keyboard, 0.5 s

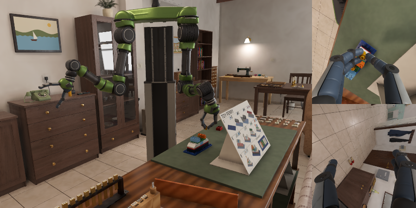R -638 215 1325, -67 52 -52, -42 -85 -31, 126, tips 0 -75 146, 12 74 147, -12 74 147. L 301 423 1321, -20 97 11, 95 22 -23, 4, tips 0 11 145, 12 -10 146, -12 -11 147. Base. Camera 1350, -1 20 98, 100 3 0

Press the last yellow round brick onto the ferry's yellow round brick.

L> a43 f5 s47 k4 e21 l6 x4
